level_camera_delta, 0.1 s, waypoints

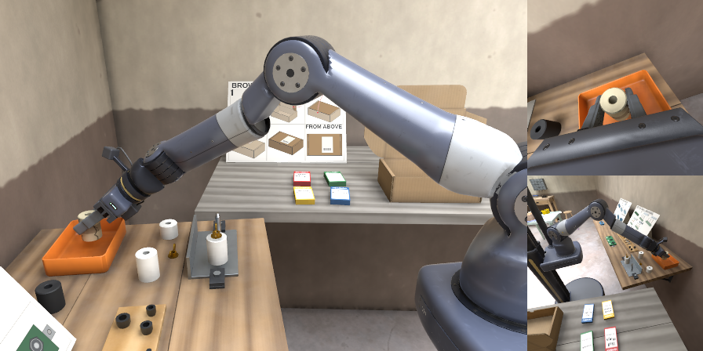R -378 381 744, -81 58 -1, 0 1 100, 38. Base. Camera 1253, -1 35 94, 100 1 0

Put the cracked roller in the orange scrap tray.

R501529499500501500490 B500500500
